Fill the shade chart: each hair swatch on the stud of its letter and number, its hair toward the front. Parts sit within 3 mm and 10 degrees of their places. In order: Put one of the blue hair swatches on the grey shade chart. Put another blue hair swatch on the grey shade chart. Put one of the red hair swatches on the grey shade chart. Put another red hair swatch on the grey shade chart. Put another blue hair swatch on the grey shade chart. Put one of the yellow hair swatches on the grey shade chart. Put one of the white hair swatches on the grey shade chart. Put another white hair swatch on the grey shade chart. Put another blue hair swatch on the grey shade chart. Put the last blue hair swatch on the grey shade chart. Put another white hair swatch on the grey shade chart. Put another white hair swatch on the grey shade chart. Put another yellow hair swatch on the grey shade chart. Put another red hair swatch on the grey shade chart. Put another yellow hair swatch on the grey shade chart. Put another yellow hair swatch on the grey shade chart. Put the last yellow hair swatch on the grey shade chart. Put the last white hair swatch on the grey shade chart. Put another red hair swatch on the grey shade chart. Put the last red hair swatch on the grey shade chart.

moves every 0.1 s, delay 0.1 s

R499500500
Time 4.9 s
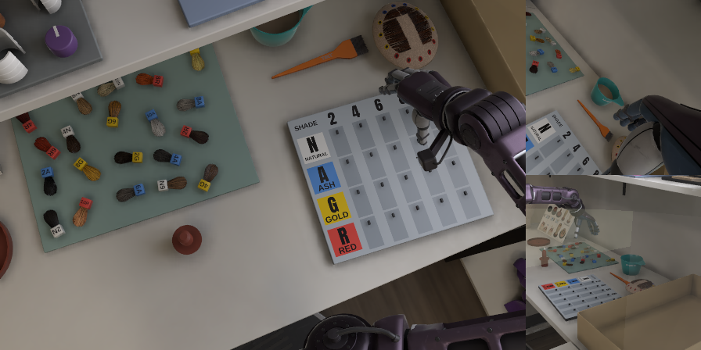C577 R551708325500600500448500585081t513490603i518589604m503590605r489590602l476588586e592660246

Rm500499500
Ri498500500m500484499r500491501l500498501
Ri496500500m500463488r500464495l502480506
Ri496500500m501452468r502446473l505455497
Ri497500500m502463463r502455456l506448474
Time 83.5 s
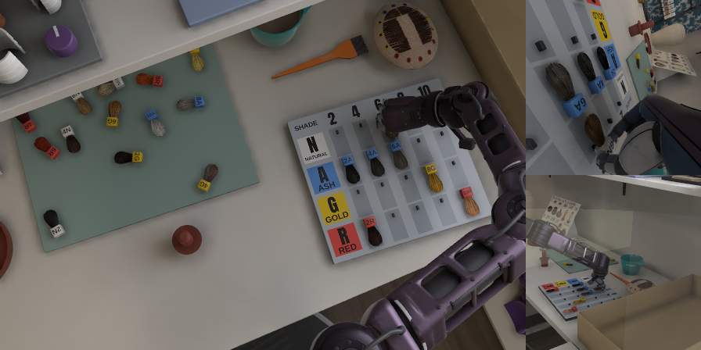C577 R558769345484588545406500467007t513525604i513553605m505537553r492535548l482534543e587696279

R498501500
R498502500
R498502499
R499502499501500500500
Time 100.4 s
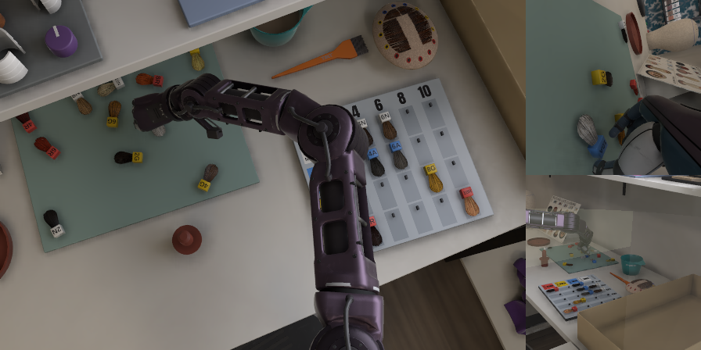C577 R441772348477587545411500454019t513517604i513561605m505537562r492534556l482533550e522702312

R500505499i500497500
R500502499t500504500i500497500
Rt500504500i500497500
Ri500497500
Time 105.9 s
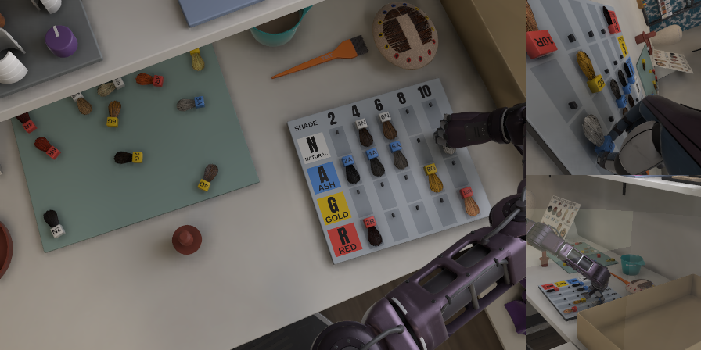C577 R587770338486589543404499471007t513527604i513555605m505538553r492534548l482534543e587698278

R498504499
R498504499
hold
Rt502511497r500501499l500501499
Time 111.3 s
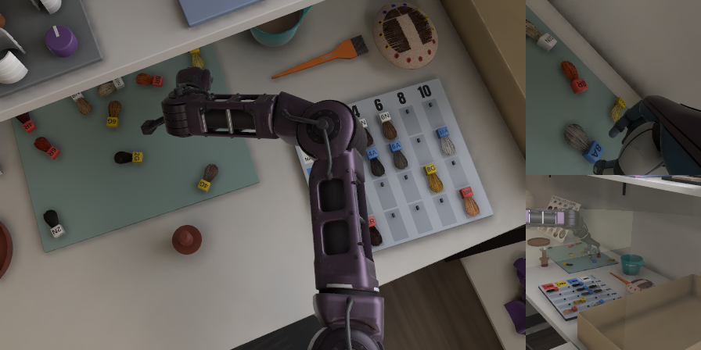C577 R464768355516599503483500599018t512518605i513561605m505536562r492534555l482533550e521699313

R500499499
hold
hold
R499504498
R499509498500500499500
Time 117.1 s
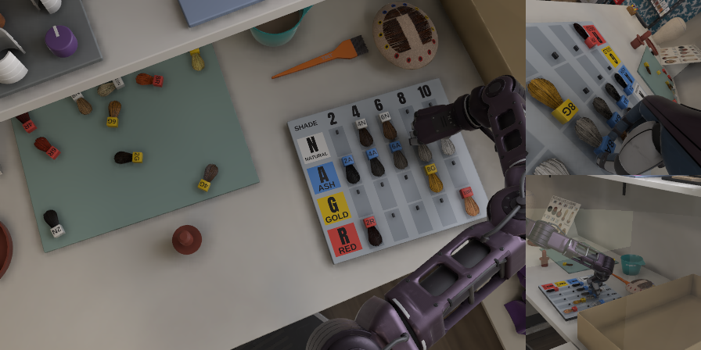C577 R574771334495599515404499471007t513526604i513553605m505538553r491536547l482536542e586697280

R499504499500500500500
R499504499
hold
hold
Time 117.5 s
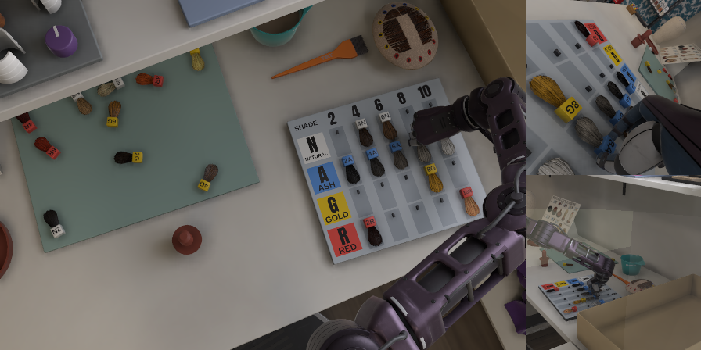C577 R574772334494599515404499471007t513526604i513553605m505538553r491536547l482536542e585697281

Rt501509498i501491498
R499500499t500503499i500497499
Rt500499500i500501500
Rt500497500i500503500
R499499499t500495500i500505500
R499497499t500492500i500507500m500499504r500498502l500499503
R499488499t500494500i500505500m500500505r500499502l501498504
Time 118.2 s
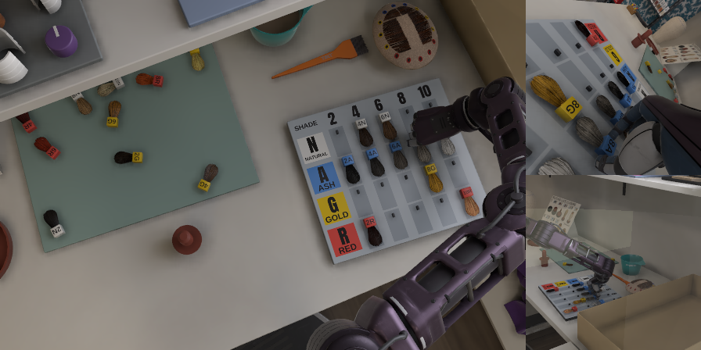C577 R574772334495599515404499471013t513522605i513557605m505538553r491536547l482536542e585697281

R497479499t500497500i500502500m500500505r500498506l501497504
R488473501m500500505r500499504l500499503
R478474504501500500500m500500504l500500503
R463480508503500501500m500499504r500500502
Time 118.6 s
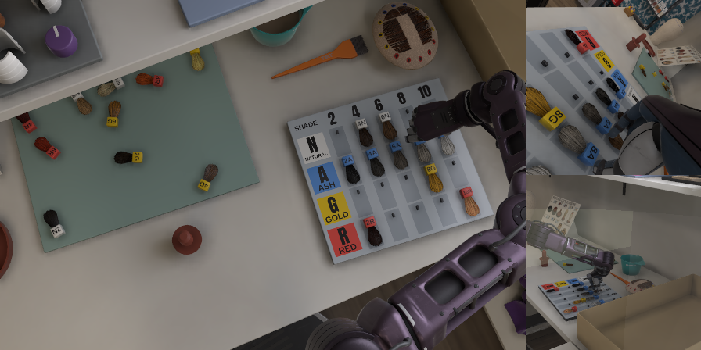C577 R572764335495599515404499471019t513517605i513561605m506537559r491534552l482533547e587697277

R452486511504500502500
R444489513506500502500r500500502l500500501
R442491513506499502500r500500502
R441493513507499502500
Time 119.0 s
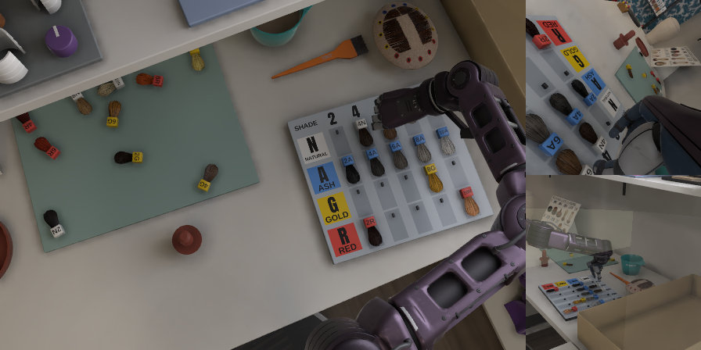C577 R552759340493597521404500471018t513518605i513561605m506536562r491534554l482534549e587697277

R442494513507500502500
R442494513507500503500
R442493513506500503500
R445494513506500503500
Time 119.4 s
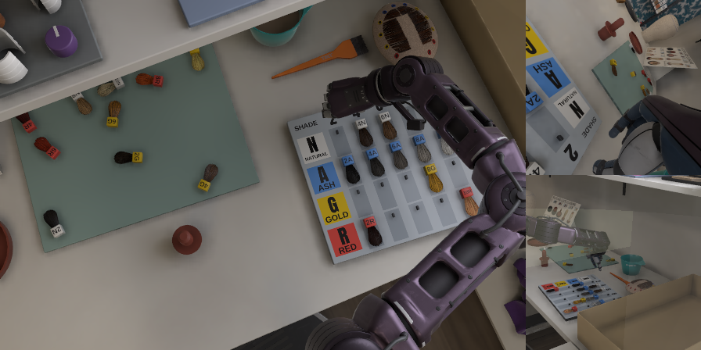C577 R529756346490595530405500470018t513518605i513561605m506536562r491534555l481533549e582694284

R448494512506499502500
R458496509505499501500
R468497506503500501500
R482498503
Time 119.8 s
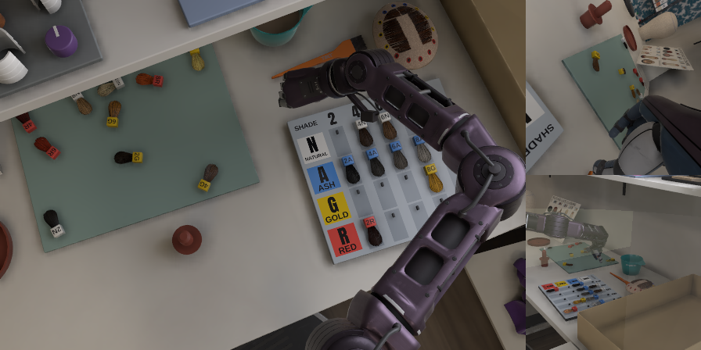C577 R510754351488593536405500469018t513518605i513561605m506536562r491534555l481533549e574692293

hold
hold
hold
B501498504
B502494517
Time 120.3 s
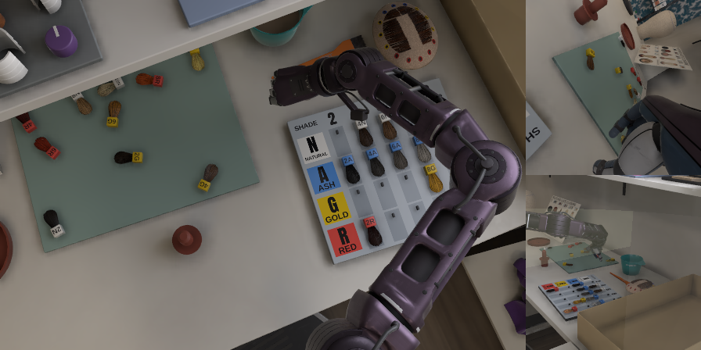C577 R507754351488592536405499470018t513518605i513561605m506536562r491534555l481533549e572692295

B504487535
B507481551
B509477561
B509476563
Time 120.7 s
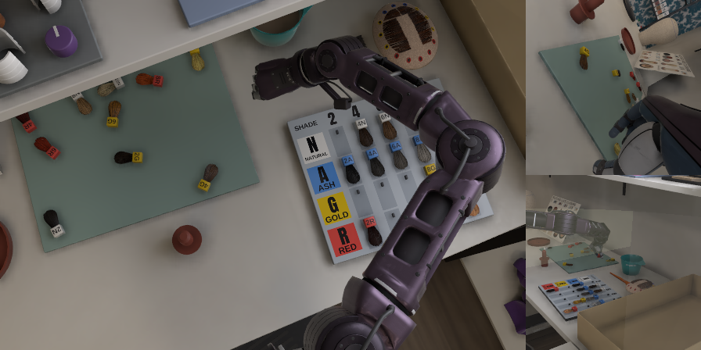C577 R497753355484592535408499461018t513518605i513561605m506536562r491534555l481533549e566692305

B508478560
B507481551
B505486537
B502493520
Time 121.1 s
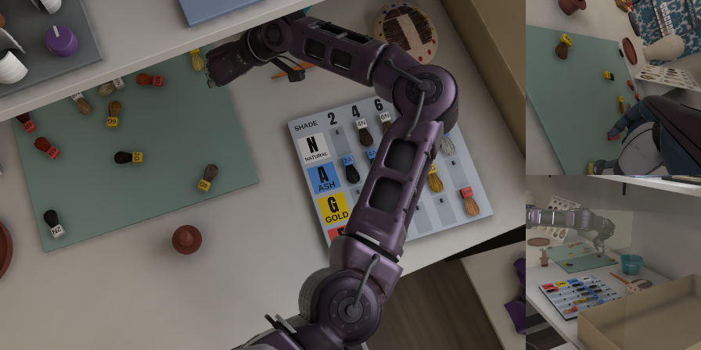C577 R475754362479592532416499446018t513518605i513561605m506536562r491534555l481533549e552692324

hold
hold
hold
hold
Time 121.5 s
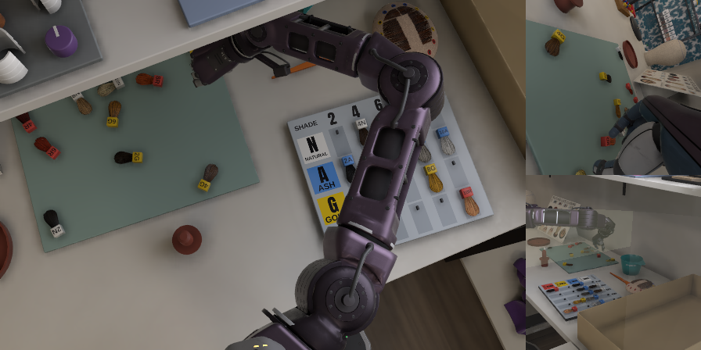C577 R471754362477592531418499443018t513518605i513561605m506536562r491534555l481533549e549692327

hold
hold
hold
R490500498
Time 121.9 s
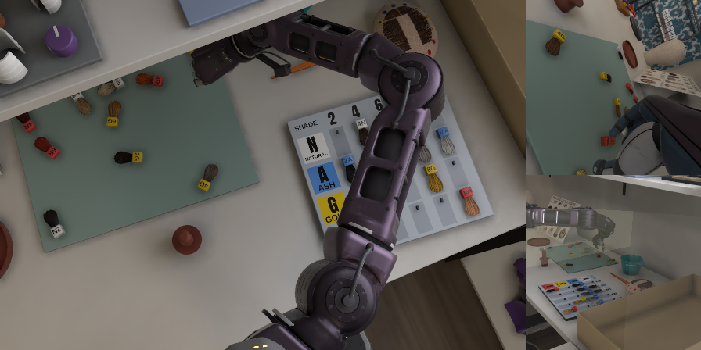C577 R471754362477592531418499443018t513518605i513561605m506536562r491534555l481533549e549692327

R479502498501500501500
R467503497503500502500
R459504496504500502500
R452505496505499503500
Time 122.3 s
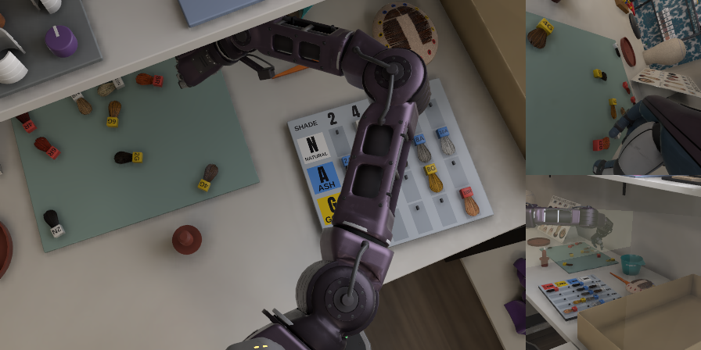C577 R461755361476591533418499443018t513518605i513561605m506536562r491534555l481533549e544692329

R448506496506499504500
R446505495506500504500e457501506
R446505495506500504500e455501504
R445505495506500504500
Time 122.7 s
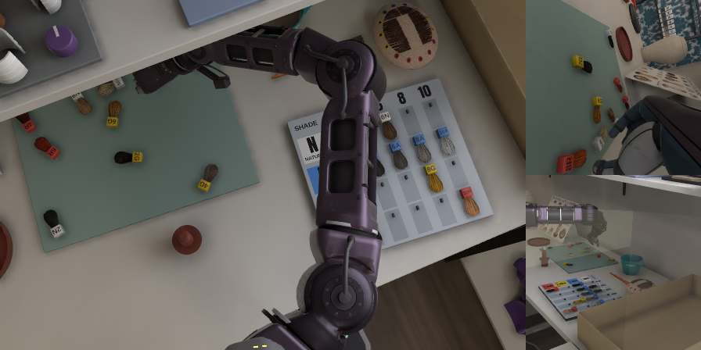C577 R440757360472587539418500442018t513518605i513561605m506536562r491534555l481533549e528692333

R446506495506500504500
R446505495505499504500
R447507495505499504500
R451511496505500503500
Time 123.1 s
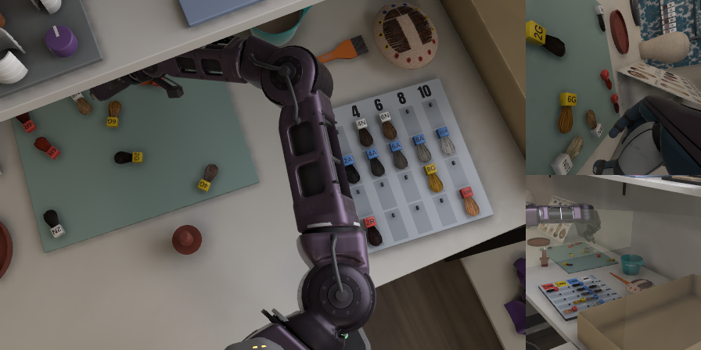C577 R418760359467583545419500441018t513518605i513561605m506536562r491534555l481533549e509695332

R457514497504500502500
R470517497503500502500
R483518498
R493512499
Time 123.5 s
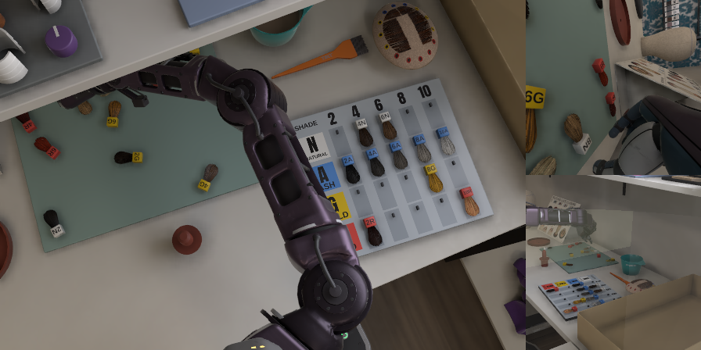C577 R402766358465580548419500441018t513518605i513561605m506536562r491534555l481533549e492704327

hold
hold
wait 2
R501504500
R502510500500501500500e497504498
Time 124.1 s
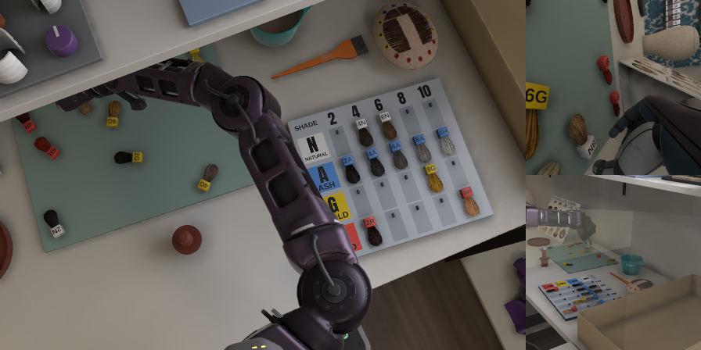C577 R401768358464580549419500441018t513518605i513561605m506536562r491534555l481533549e490707326

R502513500e497507497
R502511500t500505500i500495500l501499501
R501509499
R500505499t500505500
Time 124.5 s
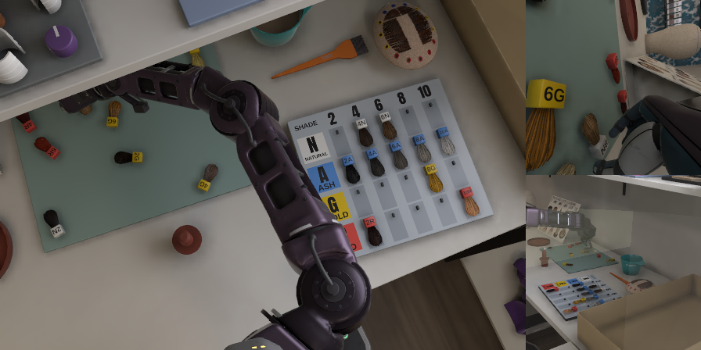C577 R402773359465580549419500442017t513518605i513560605m506536562r491534555l482533550e489710325

R500502499t500505500i500495500
R500500499t500504500i500495500
Rt500504500i500495500
Rt500502499i500498499
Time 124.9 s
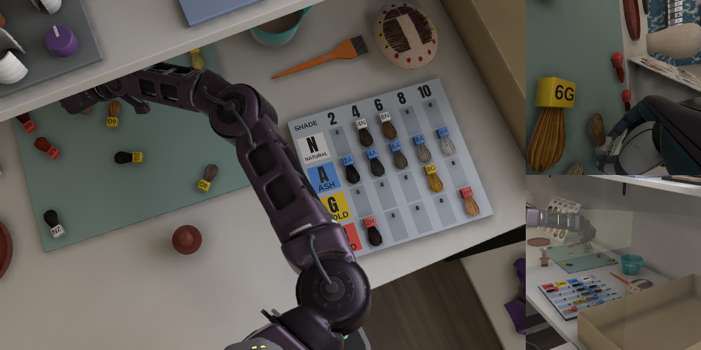C577 R402774359465580549419500442009t513524605i513555606m506536562r491534555l482533550e489712324

Rt501506498i501494498m500500499r500500499l500500499
Rt501511497i502490497m500500497r500500497l500500498
Rt501512496i502488496l501500498
R500493499m500500497l501500498
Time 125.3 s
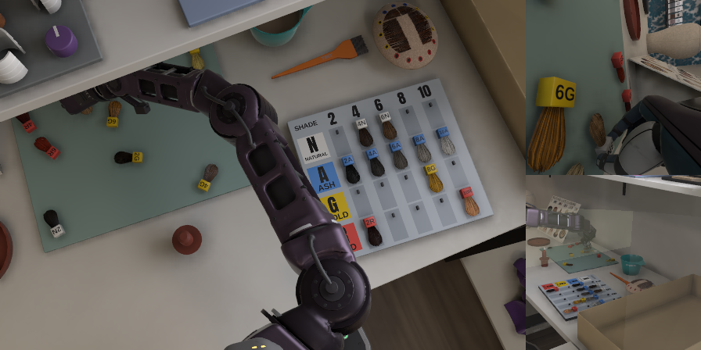C577 R402774359465580549419500442007t513525604i513553605m506536561r491534554l482533549e489712324

R501482499m500500497r500500498l501500498
R506472498r500500498
R514467495501501502500t501512497m500500497r500500498l500500498
R527468492502501505500
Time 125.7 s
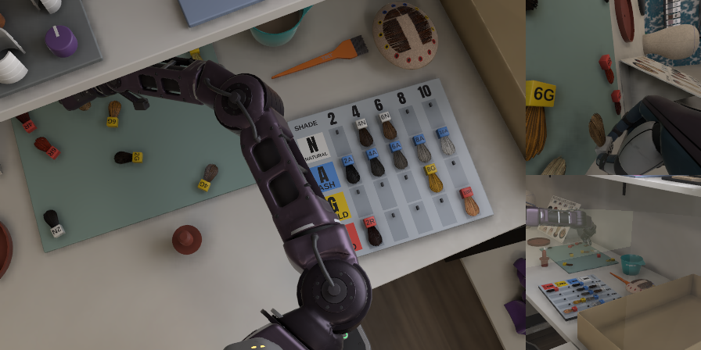C577 R403767359465579549419500442007t513525604i513553605m506536557r492534551l483533547e491706326

R542474489503502509500m500500497r500500498l500500498
R553482487503502513500
R558490485503503515500
R559496485503503516500m500501499r500501498l500501499
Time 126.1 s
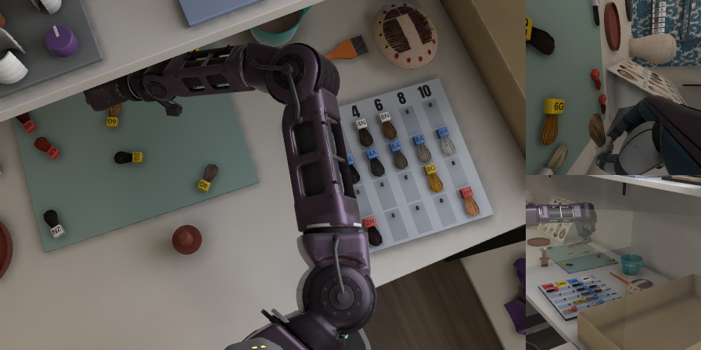C577 R421757355455572554417491444007t513525604i513553605m506536554r492533550l482533545e511693332

R559499485503503516500e577526492
R561500488503504516500
R562499491503504514500
R561500490503503512500m500501499r500501499l500501499
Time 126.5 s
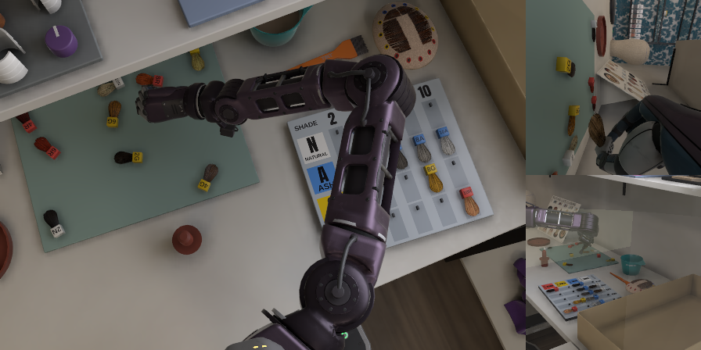C577 R444757350444558559418474448007t513525604i513553605m506537553r492534548l482534544e540699330

R559500490502503510500
R559501491501503508500
R559501493500503507500
R560502495500503505500
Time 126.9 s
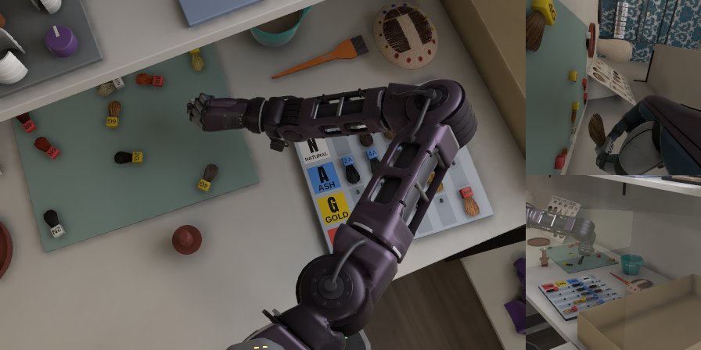C577 R469756347440549563420465451008t513525604i513553605m506538553r492535547l482535543e561700321

R559501496499502502500
R559501497499502500500
R560501498499502498500e527484472
R560501499498503497500e525482471
